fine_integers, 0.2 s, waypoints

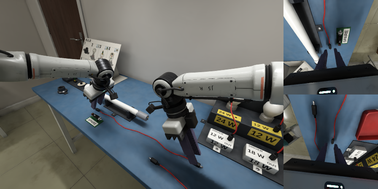R 432 -95 54, -19 -46 -87, 92 -38 0, 29. L 613 363 52, 25 43 -87, -92 37 -8, 29. Base. Camera 156 20 454, 82 19 -55, 22 -97 0
43189,-9512,5403,23160,15509,-6155,2887,61292,36296,5212,-15073,21830,3024,2887,0,0,0

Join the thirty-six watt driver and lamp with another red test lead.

43690,-9913,3537,23117,15558,-6155,2587,61441,36233,3417,-15247,21718,3069,2287,4,4,2
